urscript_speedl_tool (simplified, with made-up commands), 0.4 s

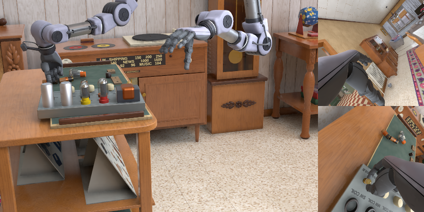R -436 492 1799, 15 91 -39, -9 41 91, 4, tips 13 34 124, 22 62 125, 5 45 62, -12 42 56, -28 40 51. L 46 323 1491, -41 80 -43, 62 59 51, 96, tips 15 12 123, 26 -105 124, 5 -106 125, -16 -106 122, -40 -102 103. Base. Camera 573, -1 31 95, 100 2 0

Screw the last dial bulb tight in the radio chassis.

right: speedl(in_tool([-0.003, -0.003, 0.002, 0.17, 0.60, 1.35]), a=5)
right: rq_move(255)
right: set_thumb([0.000, 0.000, 0.000])
right: set_index([0.000, 0.000, 0.000])
right: set_middle([0.000, 0.000, 0.000])
right: set_ring([0.000, 0.000, 0.000])
right: set_little([0.000, 0.000, 0.000])
left: speedl(in_tool([0.000, 0.000, 0.000, 0.00, 0.00, 0.00]), a=5)
left: rq_move(0)
left: set_thumb([0.000, 0.000, 0.000])
left: set_index([0.000, 0.000, 0.000])
left: set_middle([0.000, 0.000, 0.000])
left: set_ring([0.000, 0.000, 0.000])
left: set_little([0.000, 0.000, 0.000])
set_base([0.000, 0.000, 0.000])
